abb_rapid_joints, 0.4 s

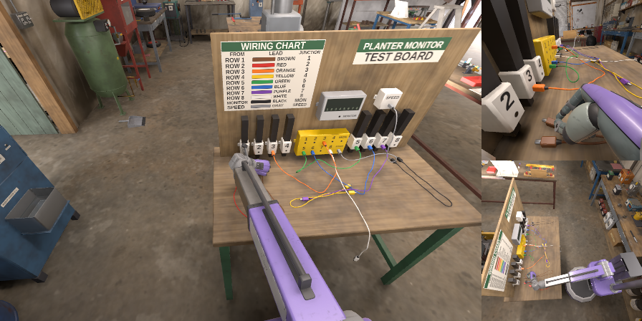R joints -3 76 215 -55 -65 146, 830 -116 901, 64 -20 -74, -32 -95 -2, 0, tips 16 42 120, 17 53 120, 6 36 86, -9 31 78, -18 32 70. Torso joints 705. Base. Camera 39 155 1692, 72 -14 -67, -19 -98 0
MoveAbsJ [-2.7,76.5,215.5,-54.8,-65.2,145.9], vmax, fine, tool0;
g_MoveTo 0.0;
Set_thumb [15.6,41.7,119.8];
Set_index [17.4,53.0,120.2];
Set_middle [6.0,36.2,86.1];
Set_ring [-8.7,30.9,77.5];
Set_little [-18.2,31.8,69.7];
Set_torso [705.4];
Set_base [0.0,0.0,0.0];

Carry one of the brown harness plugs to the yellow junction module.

MoveAbsJ [-1.9,75.0,219.9,-58.1,-61.0,149.2], vmax, fine, tool0;
g_MoveTo 8.8;
Set_thumb [15.6,27.7,121.8];
Set_index [15.4,67.0,122.2];
Set_middle [6.0,36.2,87.1];
Set_ring [-9.1,31.0,77.3];
Set_little [-18.3,32.8,70.3];
